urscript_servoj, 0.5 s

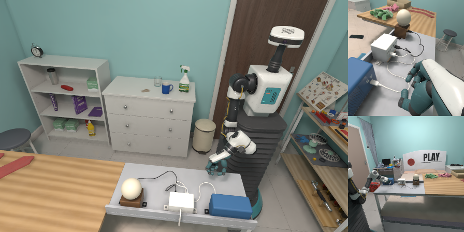R joints 7 0 115 -39 -95 91, 426 -343 88, 44 -3 -90, -8 -100 0, 7, tips 17 31 107, 18 63 108, 6 44 74, -10 40 66, -21 39 59. Torso joints 338. Base. Camera 1053 -601 842, -84 4 -54, 1 100 6
servoj([0.1156, -0.0013, 2.0153, -0.6840, -1.6605, 1.5964])
rq_move(235)
set_thumb([0.017, 0.031, 0.107])
set_index([0.018, 0.063, 0.108])
set_middle([0.006, 0.044, 0.074])
set_ring([-0.010, 0.040, 0.066])
set_little([-0.021, 0.039, 0.059])
set_torso([0.338])
set_base([0.000, 0.000, 0.0000])

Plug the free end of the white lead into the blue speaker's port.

halt
